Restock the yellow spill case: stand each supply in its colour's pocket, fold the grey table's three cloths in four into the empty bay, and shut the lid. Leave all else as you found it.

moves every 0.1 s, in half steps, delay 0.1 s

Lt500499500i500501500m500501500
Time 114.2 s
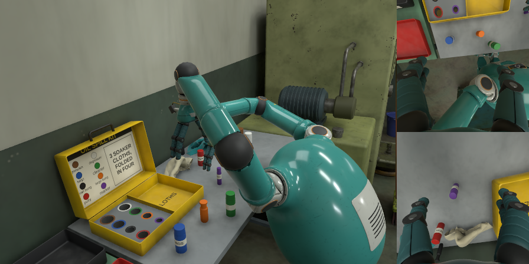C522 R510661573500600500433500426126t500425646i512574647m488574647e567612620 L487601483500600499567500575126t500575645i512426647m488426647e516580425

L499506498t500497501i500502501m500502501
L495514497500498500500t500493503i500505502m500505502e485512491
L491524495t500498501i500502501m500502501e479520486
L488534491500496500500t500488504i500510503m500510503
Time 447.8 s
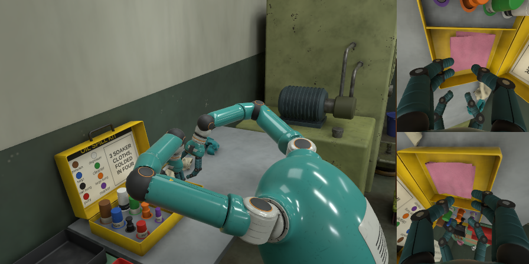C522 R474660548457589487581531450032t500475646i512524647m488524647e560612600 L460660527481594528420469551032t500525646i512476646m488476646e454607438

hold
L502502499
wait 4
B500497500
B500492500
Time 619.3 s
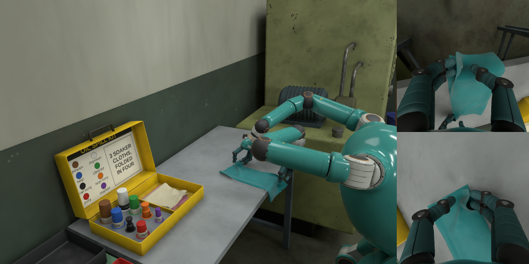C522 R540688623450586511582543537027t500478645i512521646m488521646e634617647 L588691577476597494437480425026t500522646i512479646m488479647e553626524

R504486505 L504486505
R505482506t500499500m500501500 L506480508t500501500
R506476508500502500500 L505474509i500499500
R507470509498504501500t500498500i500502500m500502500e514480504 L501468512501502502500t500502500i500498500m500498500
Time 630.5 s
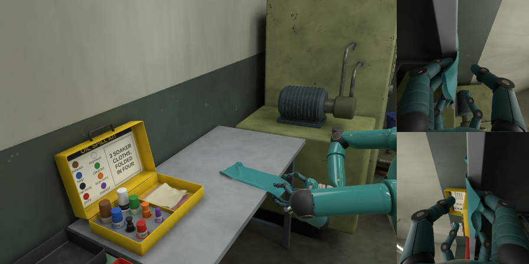C522 R591694576411488543489599505026t500479645i512522646m488522646e666661610 L575694556441488580507401490028t500522645i512476646m488477646e576649466

R505496496t500511497i500492498m500492498 L503496498t500496499i500503499m500504499
R503498498500502500500t500502500i500498500m500498500 Lt500506503i500498502m500498502
R502500499t500495501i500501501m500502501 Li500499501m500499501
Rt500493502 L500500500
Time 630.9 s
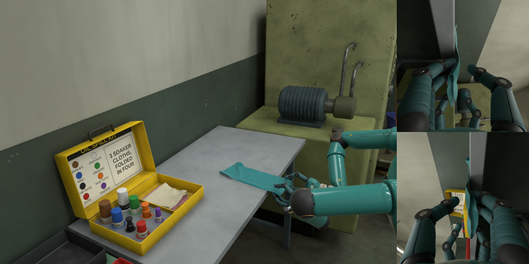C522 R592693576411488545489599506017t500484644i512518645m488518646e665661610 L576693556443488581507401490021t500519645i512480646m488481646e576648465

Ri500502501
Lt500501500
Rt500503500i500496500m500496500 Lt500495500i500504500m500504500
Rt500504500i500495500 Lm500505500
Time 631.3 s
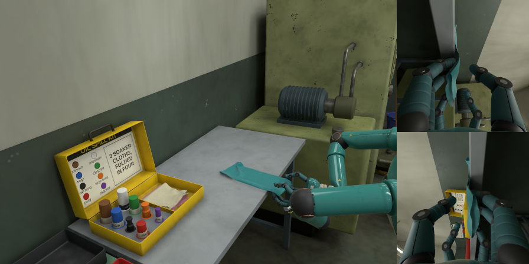C522 R592693576411488545489599506023t500479645i512519647m488520646e665661610 L576693556443488581507401490023t500520646i512480646m488480647e576648465

Rt500504500i500495500m500495500 Lt500495500i500505500m500505500
Rt500504500i500495500m500495500 Lt500494500i500505500m500505500
Rt500504500i500495500m500495500 Lt500495500i500505500m500505500
Rt500504500i500495500m500495500 Lt500495500i500505500m500505500
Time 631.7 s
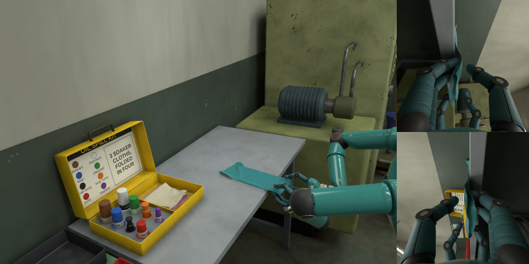C522 R592693576411488545489599506012t500485645i512513647m488514647e665661610 L576693556443488581507401490009t500513646i512486647m488487647e576648465

Rt500504500i500495500m500495500 Lt500495500i500505500m500505500
Rt500504500i500495500m500495500 Lt500495500i500505500m500505500
Rt500504500i500495500m500495500 Lt500495500i500505500m500505500
Rt500504500i500495500m500495500 Lt500494500i500505500m500506500
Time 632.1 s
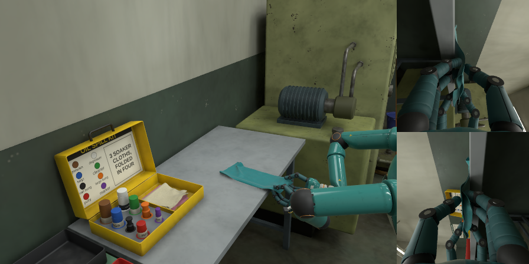C522 R592693576411488545489599506002t500490645i512508647m488508647e665661610 L576693556443488581507401490000t500508646i512491647m488491647e576648465

Rt500504500i500494500m500495500 Lt500494499i500506499m500506499
Rt500505500i500494499m500494499 Lt500498499i500507499m500508499
Rt500502500i500493499m500493499 Li500508498
Rt500514493i500488494m500489495 Lt500489495i500507496m500508496
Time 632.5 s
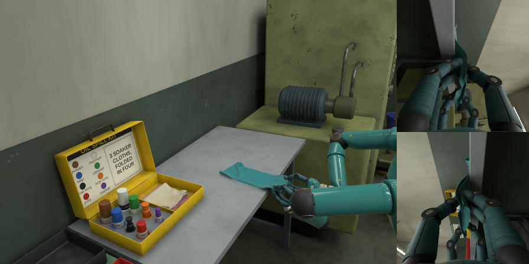C522 R592693576411488545489599506000t500490647i512506648m488506648e665661610 L576693556443488581507401490000t500510647i512493648m488494649e576648465

Rt500526485i500478488m500479489 Lt500476488i500516492m500516491
Rt500535476i500471482m500472483 Lt500465478i500524486m500525485
Rt500534477 Lt500464475i500528484m500528483
hold
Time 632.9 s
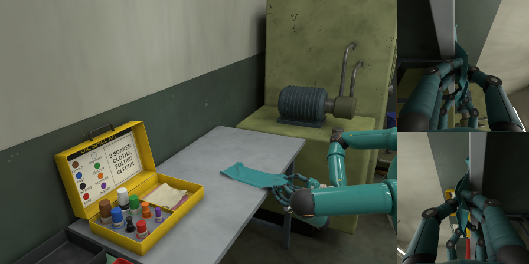C522 R592693575411488545489599506000t500491646i512504647m488502646e665661610 L576693556443488581507401490000t500506646i512493647m488494647e576648465

Rt500533478m500476485 Lt500466476
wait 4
R500492500499500498500 L499492498499500498500e498486501
R500480500498500497500 L500482500498500497500
R500464503496498495500 L498466501495498497500
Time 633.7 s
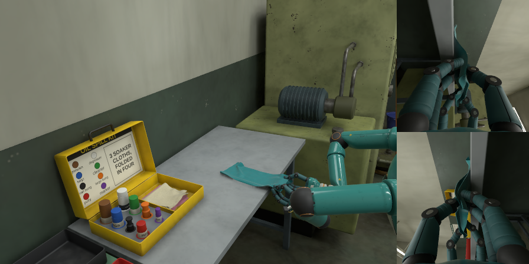C522 R592691575411489545490599505000t500491646i512504647m488502646e665659610 L576691556443489581506401491000t500506646i512494647m488494647e576646465

R498454504497498492500 L498454501492498493500
R498444504495498491500 L500442503492496493500
R498440504494496489500e509442521 L498440504489496493500e499440488
R497438505493496488500 L495440504488498491500e500432484
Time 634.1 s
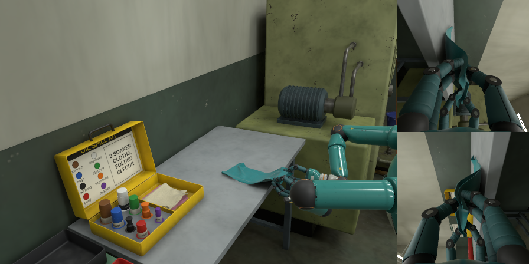C522 R591680576410497543497600501000t500491646i512504647m488502646e667649615 L575680557440497580502400498000t500506646i512494647m488494647e575635462

R494436505490496485500 L494438505487498487500e505426483
R489434506486496483500 L494434505486496483500
R489434509484496480500 L492432506484496480500
R489430509483496478500 L491430505483496478500
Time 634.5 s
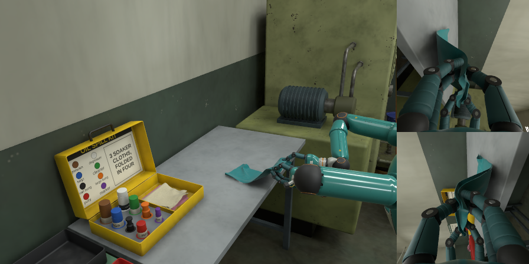C522 R589666578409513540511599491000t500491646i512504647m488502646e672634619 L573666558439513578490401508000t500506646i512494647m488494647e577618458

R489432509483496478500 L491432505483496478500
R489432509483496478500 L489430506483496478500
R489434509484498480500 L489432506483496478500
R489434506485498481500 L494436505484496480500e532428482
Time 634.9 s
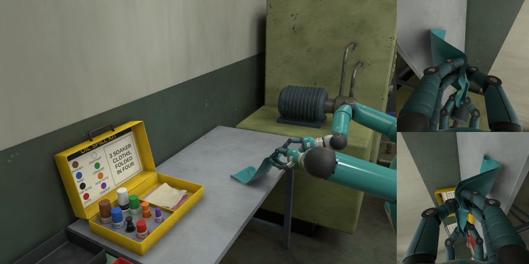C522 R586649580413534534528593478000t500491646i512504647m488502646e679620621 L571649559441535573471407522000t500506646i512494647m488494647e582602452

R492438506488496482500 L495438504486496483500e531438488
R492440506488496482500 L496440501489496483500e531446488
R494444505486496483500 L496442501488496482500e528454490
R495444504488496484500 L496442501488496484500e521468494
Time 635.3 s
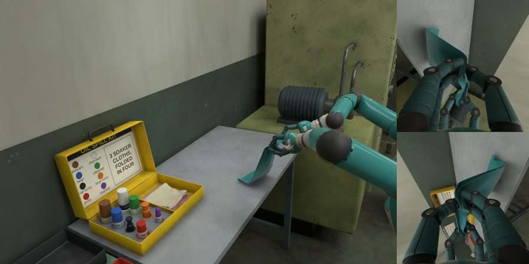C522 R585638580416547528540587472000t500491646i512504647m488502646e683610620 L570638560444547568461413528000t500506646i512494647m488494647e589590449

R497444505489496483500 L498444501488496484500e513482497
R498446501489496483500 L502446499489496483500e508490501
R502442499489496486500 L506442498489496483500e504494502
R511444494490496487500 L512444493492496486500e500500503
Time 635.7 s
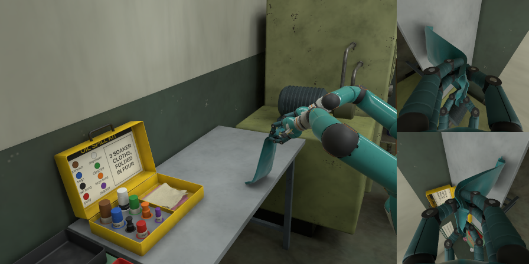C522 R585626581422559521550579466000t500492646i512504647m488502646e685603618 L571625560448559562450421534000t500506646i512494647m488495647e591587449

R517444489493498488500 L520446489491498489500e500498503
R520444487494498489500 L523446484493498491500e501498504
R523444487494498489500 L525446483494498489500e505494503
R524448486494498489500 L526448485493498488500e508490507
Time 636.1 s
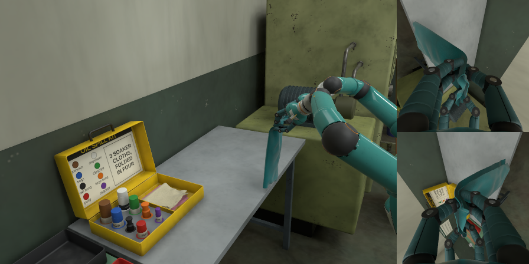C522 R589614578427566517558573463000t500491646i512504647m488502646e686597616 L576614557453567558443427537000t500506646i512494647m488495647e591586450

R526446485494498489500 L529444485493498491500e506490511
R528452483494498492500 L531452481494498492500e505492509
R531462481494498492500 L529464479495498491500e505494506
R534468478497500492500 L532468480497498492500e504496505
